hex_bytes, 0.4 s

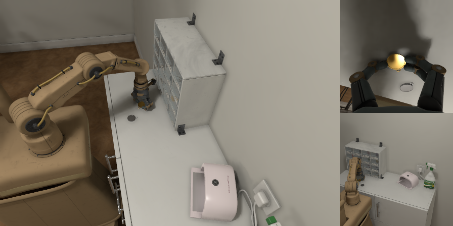R -74 767 683, 0 100 0, 78 0 -63, 29, tips 0 -23 108, 10 21 109, -10 20 109. Camera 766, 6 76 64, 100 -8 0

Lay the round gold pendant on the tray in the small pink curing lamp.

7F37F47BE800800800DE58008008008008008008007F4800
